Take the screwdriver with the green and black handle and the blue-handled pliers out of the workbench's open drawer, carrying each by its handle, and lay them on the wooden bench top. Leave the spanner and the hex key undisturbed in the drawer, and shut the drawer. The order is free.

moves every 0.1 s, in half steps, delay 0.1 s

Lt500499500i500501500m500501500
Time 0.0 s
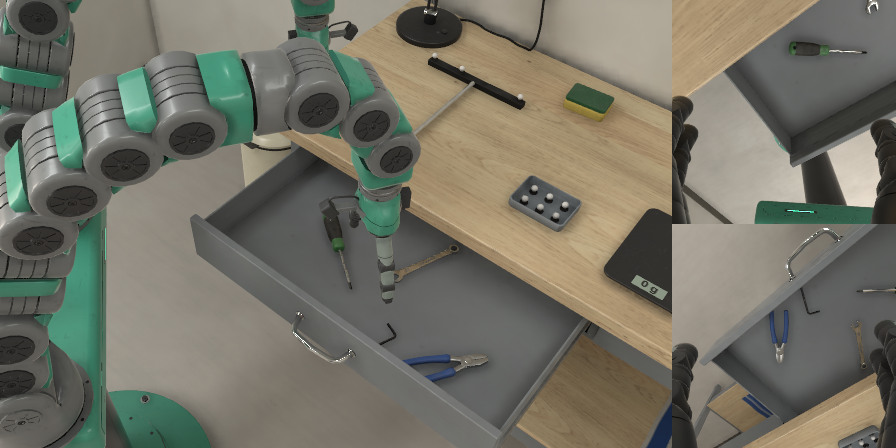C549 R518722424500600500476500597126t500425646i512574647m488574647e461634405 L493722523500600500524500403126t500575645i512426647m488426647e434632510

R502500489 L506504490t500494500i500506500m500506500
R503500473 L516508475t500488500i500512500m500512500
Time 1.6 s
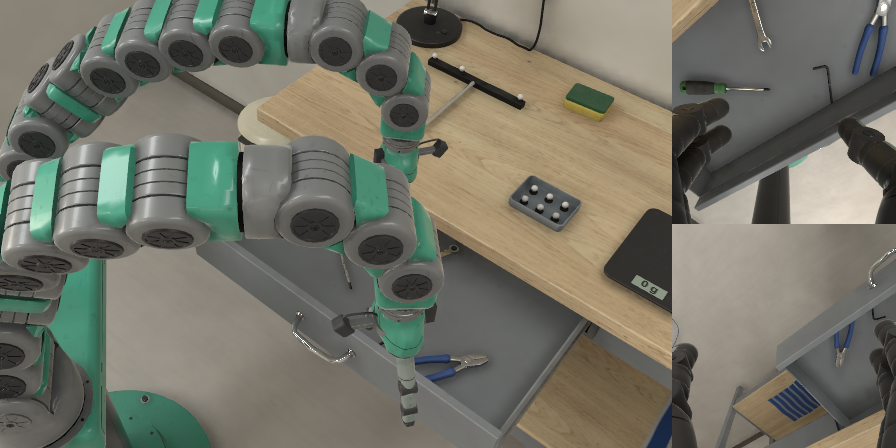C549 R523722376500600500476500597126t500425646i512574647m488574647e462636373 L531742466499600501522501403081t500550646i512452647m488452647e469657476

L557534416498502499500
L556538417498502499500e556578452
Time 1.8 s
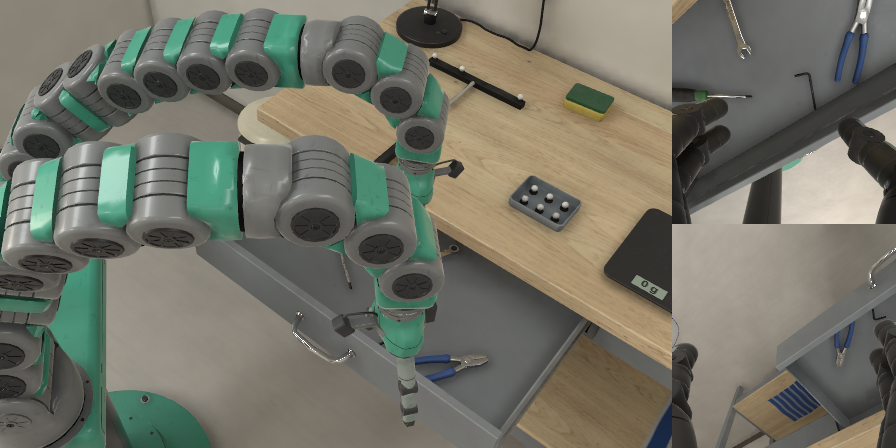C549 R523722376500600500476500597126t500425646i512574647m488574647e462636373 L537745457499600501522501402082t500550646i512451647m488451647e475664471

L556544422497502493500e546574449
L551554426496500491500
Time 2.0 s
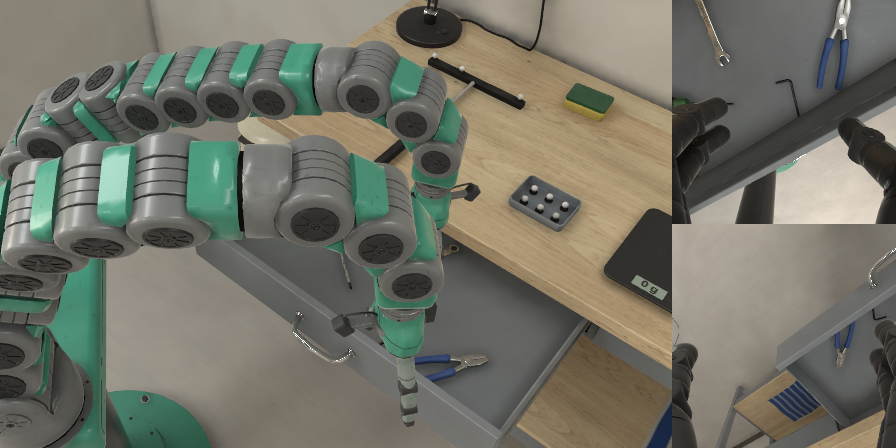C549 R523722376500600500476500597126t500425646i512574647m488574647e462636373 L543749448499600500521500402082t500550646i512451647m488451647e482673466

L549566434497500489500
L544576440497500489500
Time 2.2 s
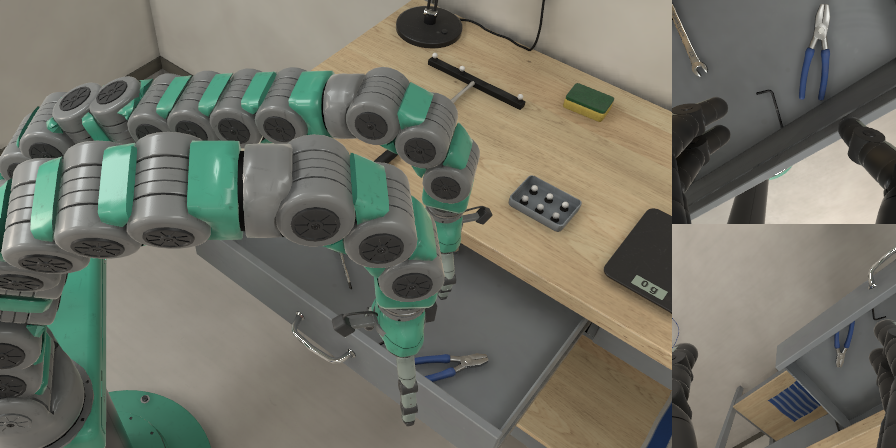C549 R523722376500600500476500597126t500425646i512574647m488574647e462636374 L548755440502600499521499402082t500550646i512451647m488451647e486681461

L535584451498500492500
L530594460499502494500
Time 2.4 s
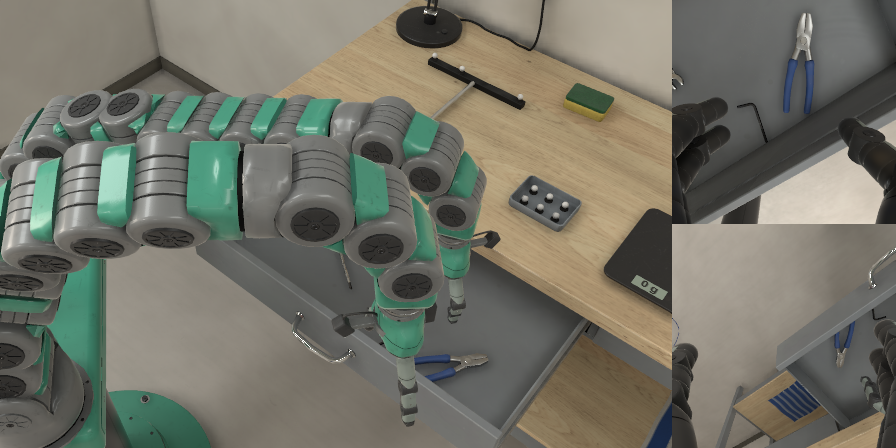C549 R523722376500600500476500597126t500425646i512574647m488574647e462636373 L552763434505600499521498402082t500550646i512451647m488451647e489691457

L522596472
L513600482
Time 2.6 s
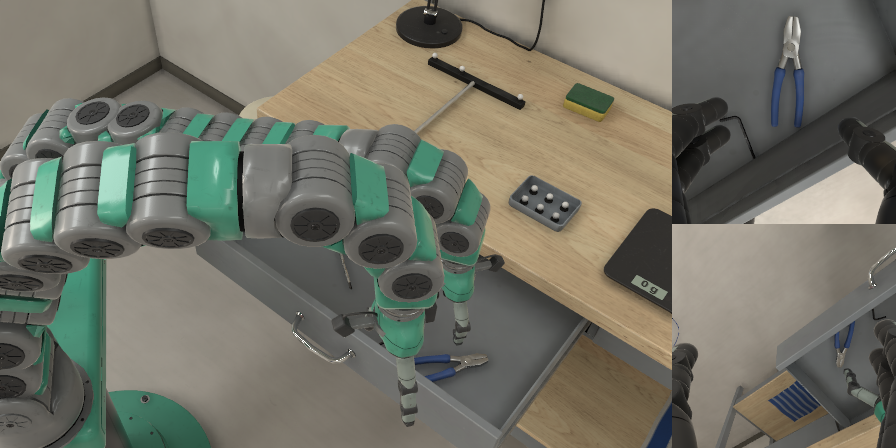C549 R523722376500600500476500597126t500425646i512574647m488574647e462636373 L555774430505600498520497402082t500550646i512451647m488451647e492700454

L510580492
L507560497
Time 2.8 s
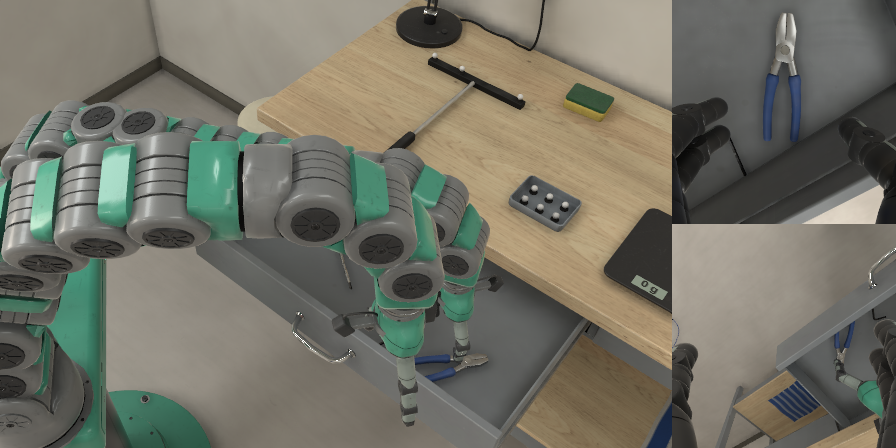C549 R523722376500600500476500597126t500425646i512574647m488574647e462636373 L556784428506600498520497402082t500550646i512451647m488451647e493708452

L502536501500500500500
L499514502
